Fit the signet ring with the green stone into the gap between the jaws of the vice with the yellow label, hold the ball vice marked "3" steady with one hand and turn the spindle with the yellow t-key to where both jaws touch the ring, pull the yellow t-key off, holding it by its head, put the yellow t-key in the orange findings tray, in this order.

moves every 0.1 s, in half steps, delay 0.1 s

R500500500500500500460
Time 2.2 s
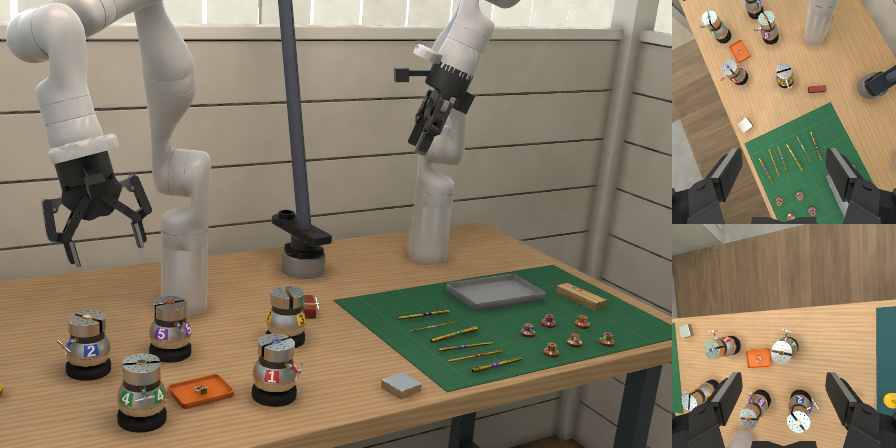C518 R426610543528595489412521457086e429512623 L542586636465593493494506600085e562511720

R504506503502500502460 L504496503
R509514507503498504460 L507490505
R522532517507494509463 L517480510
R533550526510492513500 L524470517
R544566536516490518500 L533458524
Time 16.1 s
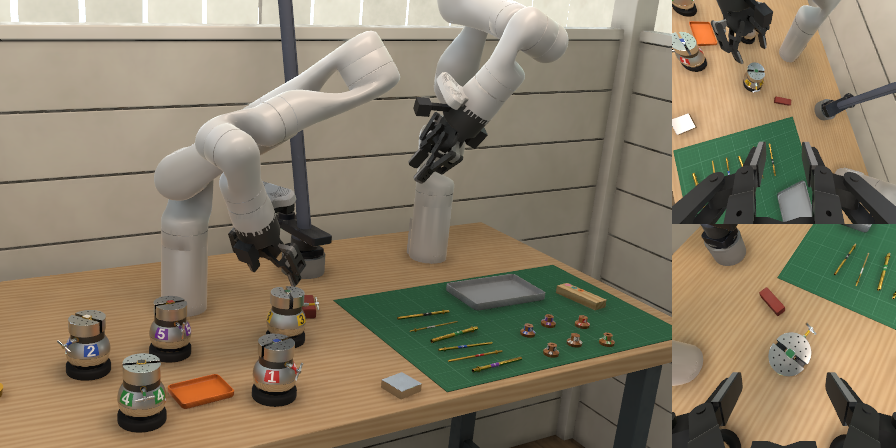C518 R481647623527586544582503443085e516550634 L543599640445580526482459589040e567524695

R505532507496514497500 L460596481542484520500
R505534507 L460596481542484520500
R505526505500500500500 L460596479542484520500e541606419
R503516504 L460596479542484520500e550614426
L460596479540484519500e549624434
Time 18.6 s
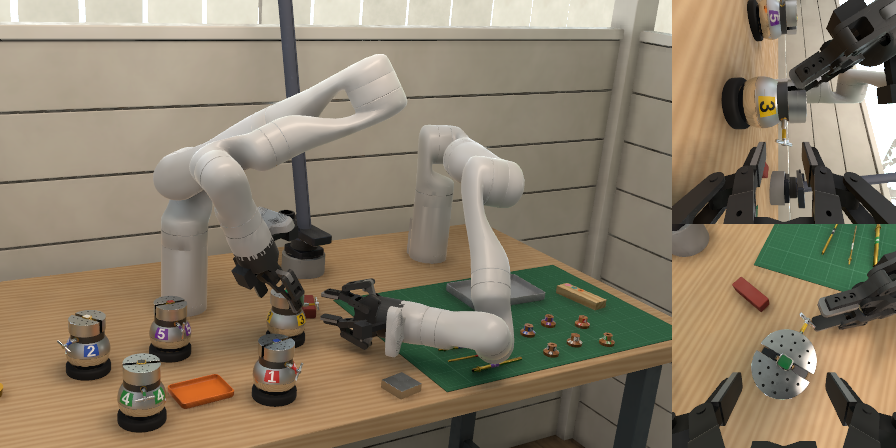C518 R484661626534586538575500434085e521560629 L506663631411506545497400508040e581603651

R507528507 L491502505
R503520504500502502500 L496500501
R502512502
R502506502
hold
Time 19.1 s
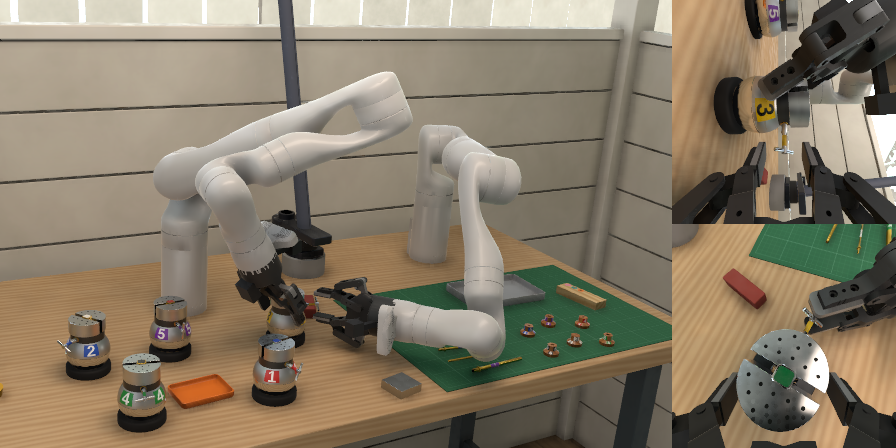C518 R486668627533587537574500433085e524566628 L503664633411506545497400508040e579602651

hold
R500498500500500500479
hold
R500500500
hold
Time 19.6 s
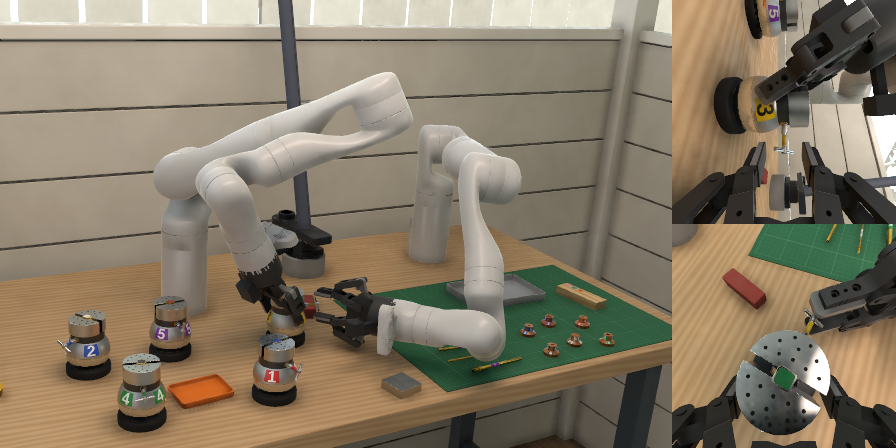C518 R486668627533587537574501433070e524566628 L503664633411506545497400508040e580602651

hold
R500502500500500500493
R500502500500500500504
hold
hold
hold
hold
L500500500500500500460
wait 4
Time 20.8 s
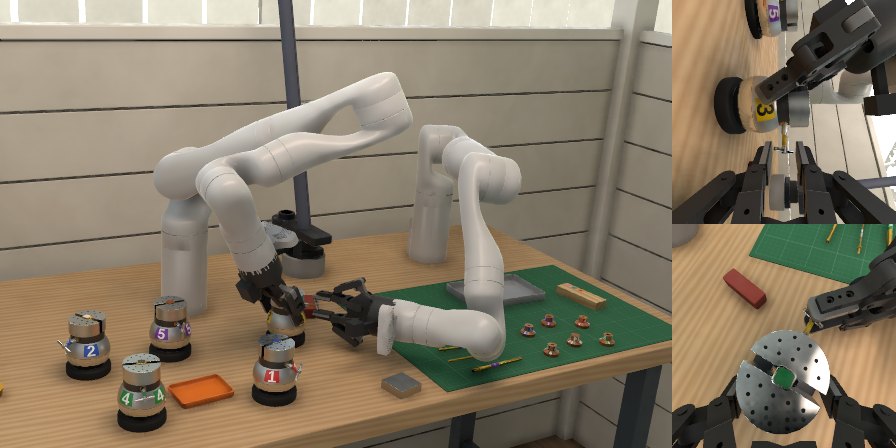C518 R486668627533587537574501433070e524566628 L503664633411506545497400508007e580602651

hold
hold
hold
L500500500490500497500
L500500500481500493500
L500498500473500490500
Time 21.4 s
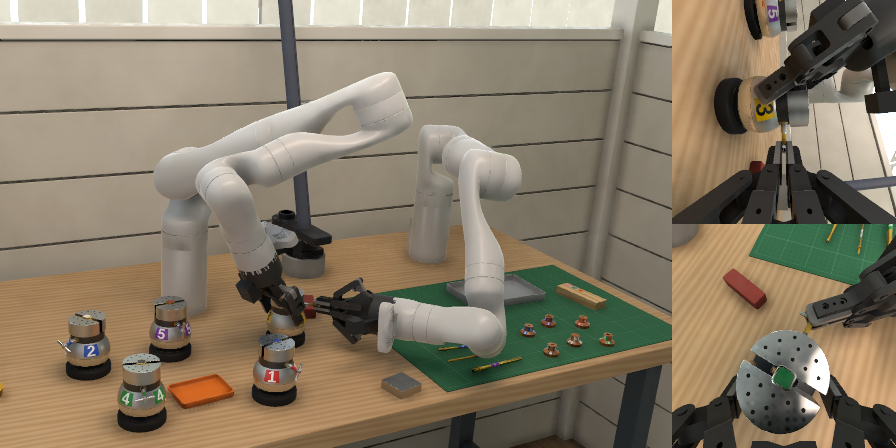C518 R486668627533587537574501433070e524566628 L503664633411510544496401513004e580600651

L498498500469502490500
L498498500467502490500e482428514
L498498500465500489500
L498498500465500487500
L498498500467500488500
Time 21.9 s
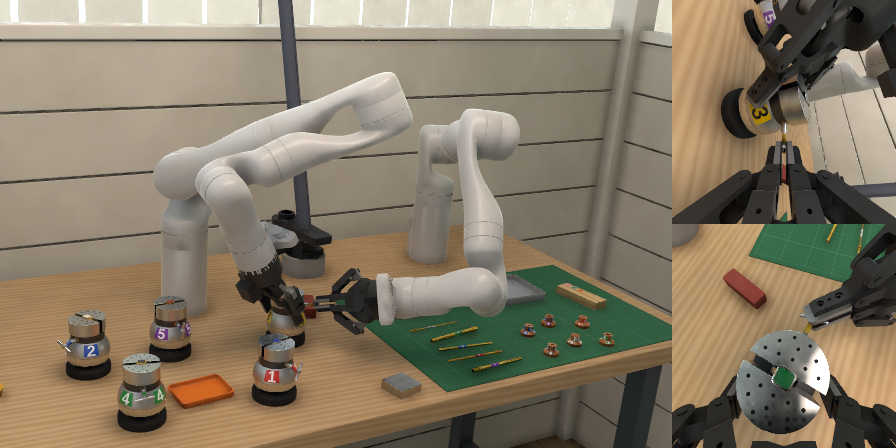C518 R486668627533587537574501433070e524566628 L503663633413532537486411543004e577581654

L498500500467500490500
L498500500465502489500
L498500502465502489500
L498500502467500490500
L498500502467500490500
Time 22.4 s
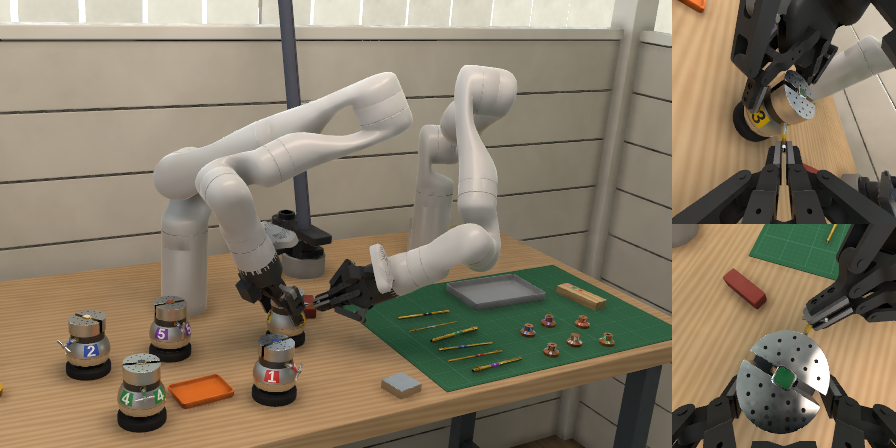C518 R486668627533587537574501433070e524566628 L503663633418551523477432570004e575562662

L498498502467500488500
L498498502467502488500e485448534
L498500502467502490500e488454533
L498500502467500490500
L498500502467500490500
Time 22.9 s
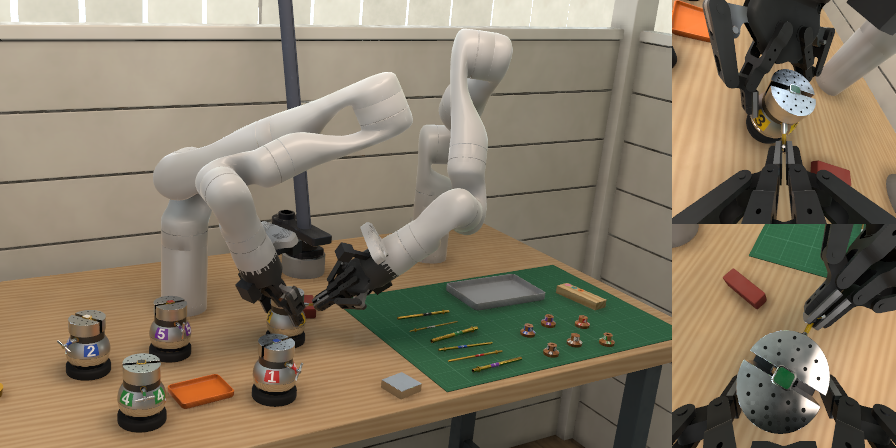C518 R486668627533587537574501433070e524566628 L503663633424565504471461587004e572546671

L498500502467502490500
L498500502469502490500e519474525
L498500500475500491500e522482517
L498500500479500493500e519490513
L498500500480502495500
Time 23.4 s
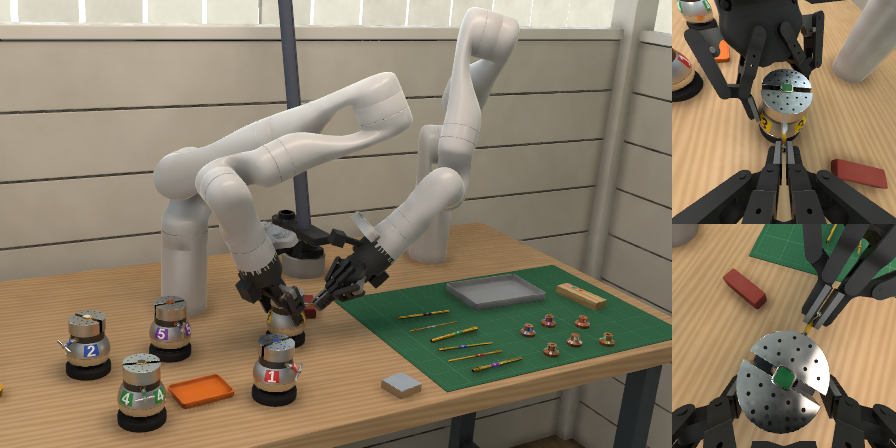C518 R486668627533587537574501433070e524566628 L503663634431570483468491594004e576538679

L498500500482502496500
L498500502486500496500
L498500502488500496500
L498500502490502497500e491494505
hold
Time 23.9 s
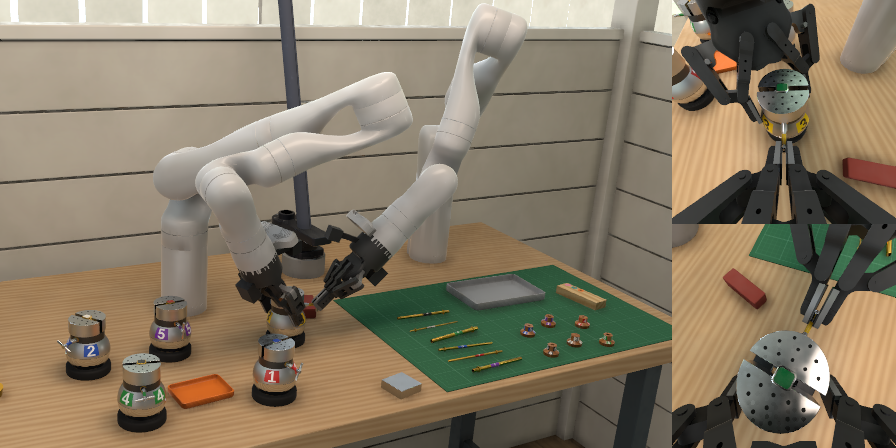C518 R486668627533587537574500433070e524566628 L503663634434570473469507595004e580536681

L500500500498500500500
hold
hold
hold
L500500500500500500534
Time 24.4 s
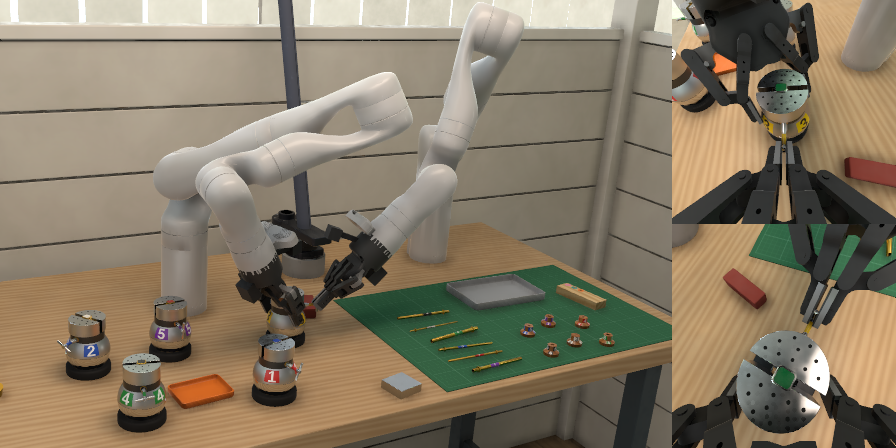C518 R486668627533587537574501433070e524566628 L503663634435570472469509595004e578536681

hold
hold
hold
L500500500
hold
L500500500502500500500
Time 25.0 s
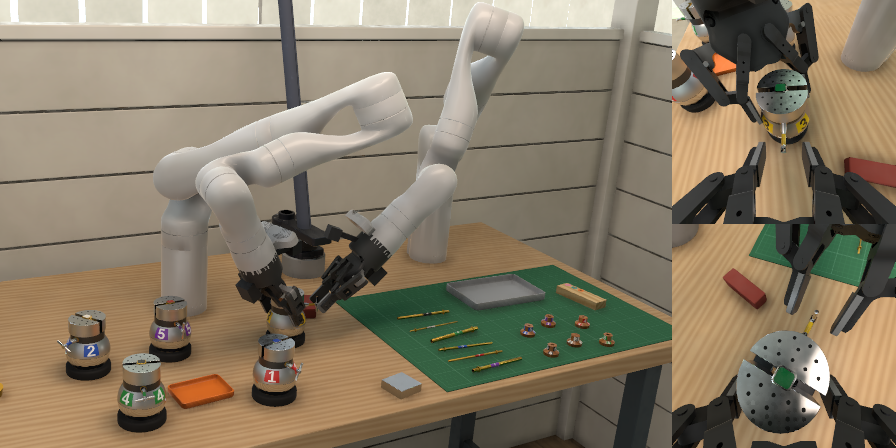C518 R486668627533587537574501433070e524566628 L503663634435570472469509595040e578536681

L500500500508500503500e496502497
L500500498513500506500e495504495
L500500500516500504500e497506494
L500500498516500504500e495506493
L500500498517500506500
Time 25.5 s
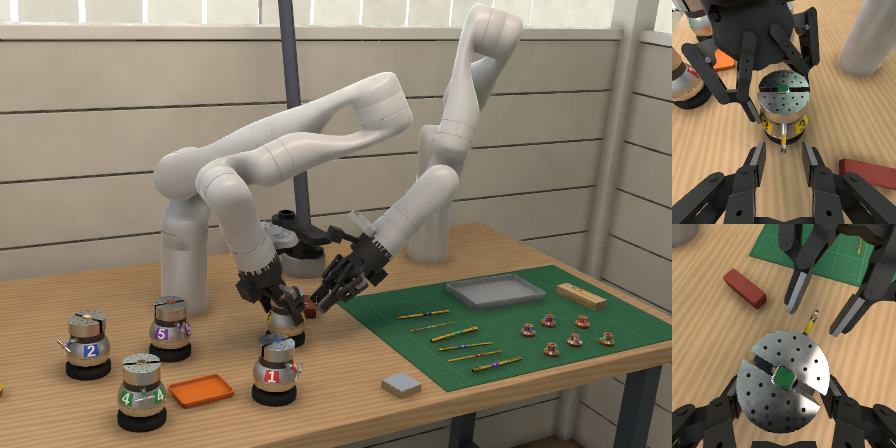C518 R486668627533587537574501433070e524566628 L503663634433570478469500595040e578536681

L500502500519502507500
L500502500521502507500
L500500500521500507500
L500500498525500507500
L498502498531500510500
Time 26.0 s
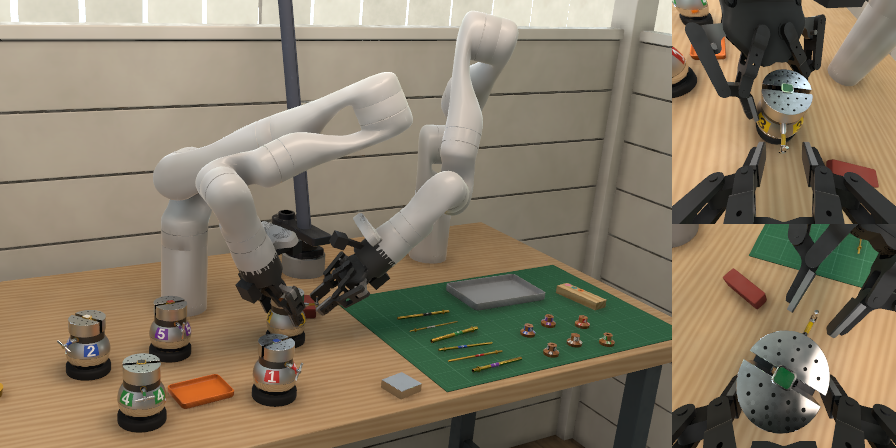C518 R486668627533587537574501433070e524566628 L503663634428569491469480593040e575539677

L500502498537500513500
L500502498541500513500
L500502498545502514500
L498502498546502516500
L500502498548500516500
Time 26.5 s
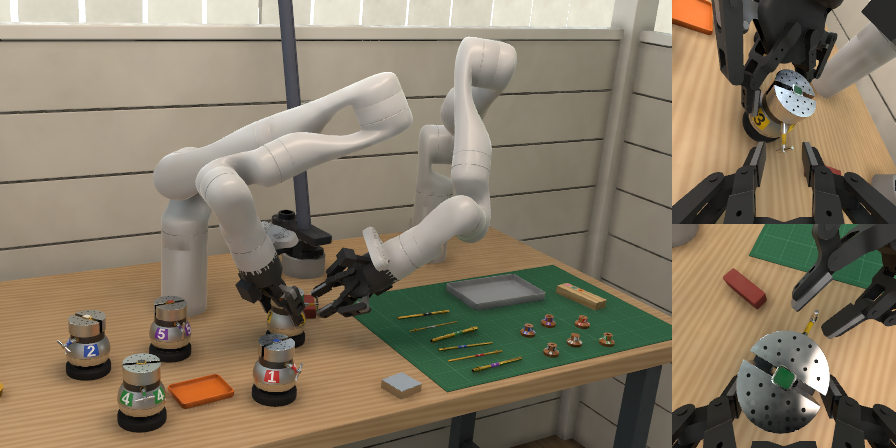C518 R486668627533587537574501433070e524566628 L503663633421559515474445579040e574552668

L500502498548500516500
L501502496548500518500
L498504498548500518500e509604461
L500504498548500518500
L496502497548500518500
